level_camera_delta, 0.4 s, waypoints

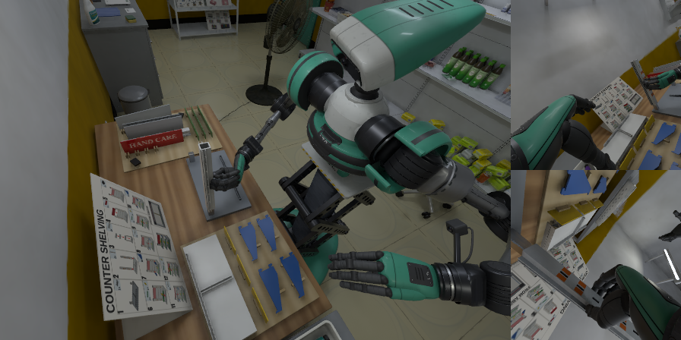R -89 630 489, -91 -5 -41, 41 6 -91, 20, tips 16 29 124, 21 64 125, 4 64 125, -12 63 121, -28 61 109. L 249 485 168, -49 85 21, 86 51 -5, 96, tips 15 12 123, 21 -106 124, 4 -106 125, -13 -107 122, -28 -104 102. Base. Camera 1582, 7 75 66, 100 -9 0

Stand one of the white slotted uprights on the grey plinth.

R501509500500500500485t500534485i500480493m500490495r500496499l500500500 L500500500 B500500500
